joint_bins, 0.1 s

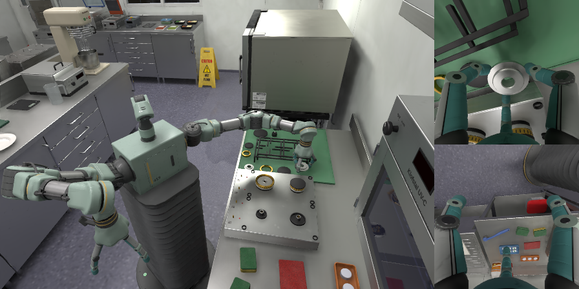R joints -22 134 39 96 -87 114 83, 416 -344 353, 0 0 -100, 0 100 0, 142, tips 0 -82 147, 71 41 147, -71 41 147. L joints 72 75 -66 65 -135 115 -4, 431 645 70, 0 0 -100, 71 70 0, 65, tips 0 42 146, 32 -19 145, -36 -22 146. Torso joints 393. Base. Camera 969 -428 1080, -60 53 -60, 68 73 -5

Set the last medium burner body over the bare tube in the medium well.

128 128 128 128 128 128 128 255 128 128 128 128 128 128 128 128 128 139 124 125 132 120 141 128 90 128 129 129 128 128 128 127 128 129 128 128 128 128
